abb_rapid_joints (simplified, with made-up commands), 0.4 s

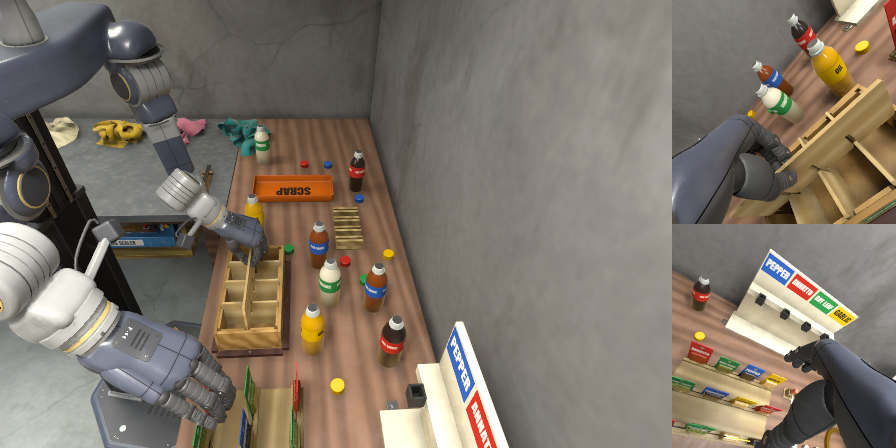R joints 82 70 -50 105 70 -96 8, 430 -412 350, 0 0 -100, 100 0 0, 96, tips 15 -12 123, 21 106 124, 4 106 125, -13 107 122, -28 104 102. L joints -25 15 -33 109 -30 -107 50, 369 -4 140, 1 12 -99, -99 -12 -2, 0, tips 16 -39 125, 22 -55 126, 4 -54 125, -13 -53 122, -28 -51 109. Torso joints 645. Base. Camera 636 -624 834, -8 75 -66, 99 14 4
T_ROB_R: MoveAbsJ [81.7,70.3,-49.7,105.4,70.4,-96.1,8.5], v10, fine, tool0;
T_ROB_R: g_MoveTo 96.0;
T_ROB_R: Set_thumb [14.9,-12.0,123.1];
T_ROB_R: Set_index [21.1,105.6,124.2];
T_ROB_R: Set_middle [3.9,106.3,125.3];
T_ROB_R: Set_ring [-12.6,106.7,121.6];
T_ROB_R: Set_little [-28.1,104.4,102.2];
T_ROB_L: MoveAbsJ [-25.3,15.2,-32.9,109.3,-30.2,-107.4,50.1], v10, fine, tool0;
T_ROB_L: g_MoveTo 0.4;
T_ROB_L: Set_thumb [15.6,-39.2,124.7];
T_ROB_L: Set_index [21.7,-54.8,125.9];
T_ROB_L: Set_middle [4.0,-54.3,125.0];
T_ROB_L: Set_ring [-12.6,-52.8,121.6];
T_ROB_L: Set_little [-27.5,-50.9,109.0];
Set_torso [644.7];
Set_base [0.0,0.0,0.0];

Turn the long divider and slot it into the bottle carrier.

T_ROB_L: MoveAbsJ [-24.2,10.1,-33.1,105.4,-31.7,-99.3,53.1], v150, fine, tool0;
T_ROB_L: g_MoveTo 0.0;
T_ROB_L: Set_thumb [14.7,-52.2,119.8];
T_ROB_L: Set_index [20.6,-47.4,123.1];
T_ROB_L: Set_middle [4.0,-53.0,123.7];
T_ROB_L: Set_ring [-12.4,-51.3,120.9];
T_ROB_L: Set_little [-27.5,-51.5,109.0];
